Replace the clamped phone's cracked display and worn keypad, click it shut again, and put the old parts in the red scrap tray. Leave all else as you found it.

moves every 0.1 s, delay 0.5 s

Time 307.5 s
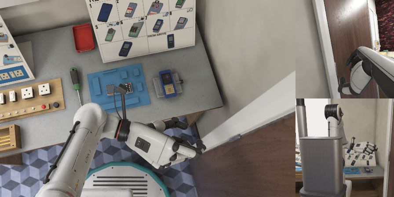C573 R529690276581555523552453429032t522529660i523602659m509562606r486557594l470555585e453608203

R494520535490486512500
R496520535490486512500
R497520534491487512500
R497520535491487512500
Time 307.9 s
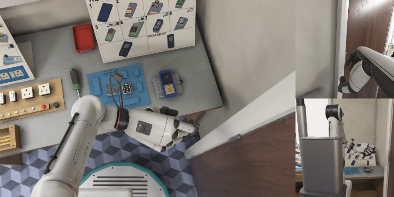C573 R524700290565571526572454448028t522532659i523600658m509562604r486557592l469556584e453608206

R497521535491487512500
R497522534491487511500
R498523533491486511500
R498525532491487512500
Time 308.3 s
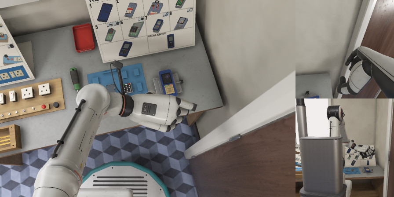C573 R521710305547585524587461469030t523530657i523602658m509562606r486557594l470556585e454609213

R499527529491488511500
R499529525492489509500
R500528518494491508500
R501527511496492507500
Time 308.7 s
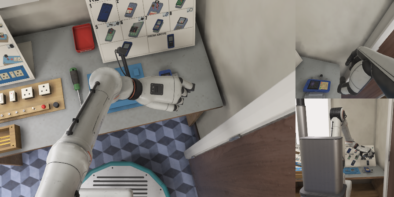C573 R518721320527595518596474491030t523530657i523602658m509562606r486557594l470556585e456610223

R502522504497494505500
R502516500498495504500
R501509500
hold
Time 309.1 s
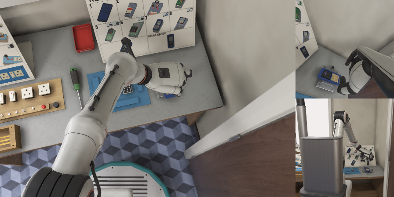C573 R516733332510599506599490511030t523530657i523602658m509562606r486557594l470556585e460615236

R500499499500500500500
hold
hold
hold
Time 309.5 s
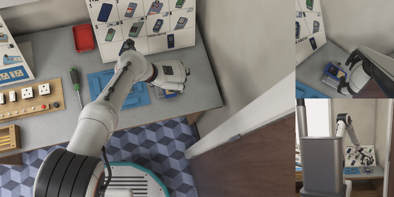C573 R516744335501600500598499521030t523530657i523602658m509562606r486557594l470556585e463618243

hold
hold
R500498499
hold
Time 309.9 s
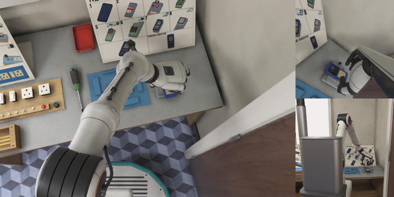C573 R516745335500600500598500522030t523530657i523602658m509562606r486557594l470556585e464618243

hold
R500500500
R501501505
R502503510
R501512510
R501521506
R501524503
R500522500
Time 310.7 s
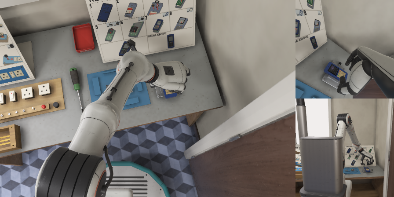C573 R516745335500600500598500522030t523530657i523602658m509562606r486557594l470556585e464618243

R500516499
R500511498
hold
R499501499
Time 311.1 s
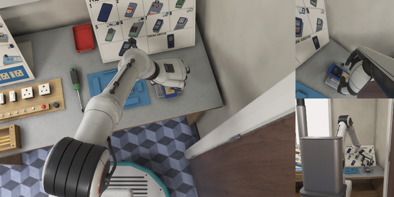C573 R517750339500600499598500522030t523530657i523602658m509562606r486557594l470556585e465622249

hold
hold
hold
R500500499t500503498i500498498
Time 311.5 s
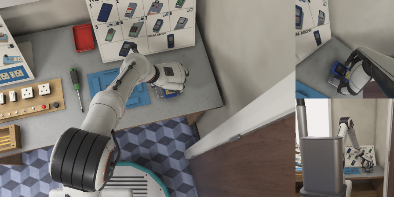C573 R517758340500600500598500522030t523530657i523602658m509562606r486557594l470556585e466624253

Rt501505498i501495498
Rt500500499
Ri501495500
Rt500503500i500497499m500500498r500500499l500500499
Rt500505500m500500496r500500497l500500497
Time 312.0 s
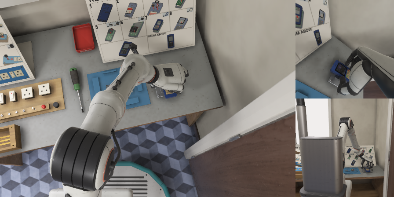C573 R517758340500600500598500522030t523530657i523602658m509562606r486557594l470556585e466625253

Rt501506498i500497499m500500496r500500496l500500496
R500499499t501505498m500500496r500501496
Rl501501498
Rt501505498i501496499m500500497r500501498l501501498
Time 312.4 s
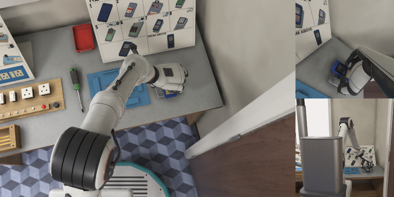C573 R517758340500600500598500522028t523531655i524598657m509562606r486557594l470556585e466625253

hold
Rt501508498i501493498m500500497r500501497l500500498
hold
R500498500t501510497i501492497m500501497r499501497l500501498
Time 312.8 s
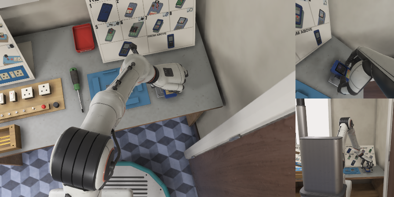C573 R517758340500600500598500522027t523532655i524598656m509562601r486557589l470556581e466625253

hold
R500497499t501511497i501491497m500501498r500501498l500501498
R500495499
R500494499t501512496i501489496m500500498r500501498l501500498
R500494499
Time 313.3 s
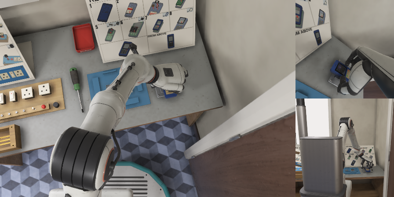C573 R517758340500600500598500522027t523532655i524598657m509562597r486559586l470557578e466625253

R500494499t501513496i502488496m500500497r499501498l500501498
R500493499
R500493499t501514496i502487496m500501498r500501498
R500495499
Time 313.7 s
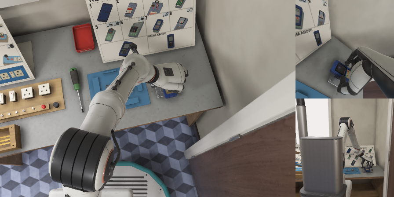C573 R517757340500600500598500522027t523532656i524598657m509563594r486560583l469558576e466624253

hold
hold
hold
hold
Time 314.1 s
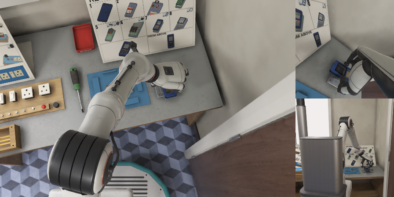C573 R517755340500600500598500522027t523532655i524598657m509563591r485561581l469559574e466623251

Ri502487495m501500499r499500499l500500499
R501495498502500501500
R503489497505500501500
R511485494508500501500
